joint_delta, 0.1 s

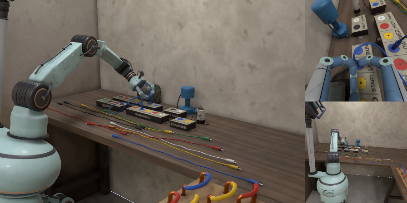R joints -12 45 64 -56 74 -104, 628 -60 67, 11 -77 -63, -73 37 -58, 6, tips 0 -10 131, 10 9 133, -9 -3 130. Torso joints 134. Base. Camera -760 -1315 560, 72 64 -26, 66 -75 -1

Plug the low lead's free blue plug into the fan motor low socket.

R500501499501499500494t500506496i487489490m512501493 B500500500
